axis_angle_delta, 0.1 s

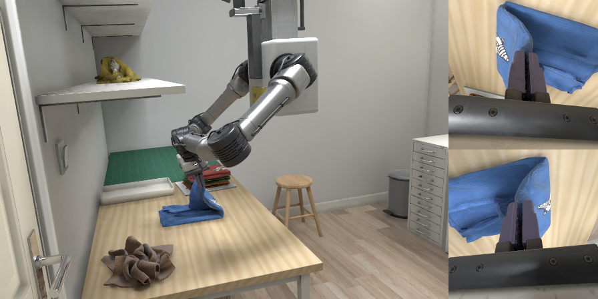R 365 -76 146, -23 0 -97, -97 1 23, 4. L 367 60 149, -23 1 -97, 97 -2 -23, 3. Base. Camera 606 1391 576, -24 -95 -22, -96 26 -6

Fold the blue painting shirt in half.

right position: 3.6 0.0 -0.8; rotation: -0.08 1.00 -0.02 3.9; gripper: 0.1
left position: 3.6 0.0 -0.8; rotation: 0.01 1.00 0.00 3.6; gripper: 0.0
base: 0.0 0.0 0.0
